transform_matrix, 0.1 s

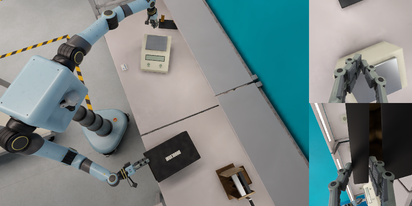R 604 -94 963, 60 78 -19, -21 -7 -97, 35. L 241 874 987, 17 7 -98, 98 -9 16, 0. Camera 649 -56 2103, -13 28 -95, 92 40 -1
right matrix: 0.773 -0.214 0.597 0.604 -0.622 -0.070 0.780 -0.094 -0.125 -0.974 -0.188 0.963; gripper: 0.035
left matrix: 0.076 0.983 0.170 0.241 0.994 -0.089 0.067 0.874 0.080 0.164 -0.983 0.987; gripper: 0.000

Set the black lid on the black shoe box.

right matrix: 0.774 -0.213 0.597 0.596 -0.621 -0.071 0.780 -0.088 -0.124 -0.975 -0.187 0.962; gripper: 0.025
left matrix: 0.076 0.982 0.170 0.240 0.994 -0.089 0.067 0.874 0.081 0.164 -0.983 0.987
